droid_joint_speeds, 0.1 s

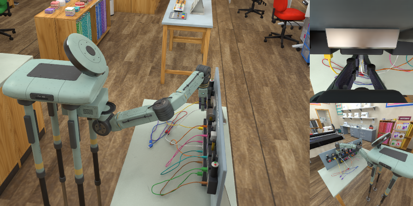R joints 11 113 -81 68 104 -103 60, 772 255 214, 10 0 -100, 1 -100 0, 11. Torso joints 582. Base. Camera 672 -1475 1259, -10 85 -52, 99 13 3

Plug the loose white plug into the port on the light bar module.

[-0.06, -0.02, -0.03, -0.15, -0.04, -0.01, -0.09, 1.00, 0.000, 0.000, 0.000, 0.00]
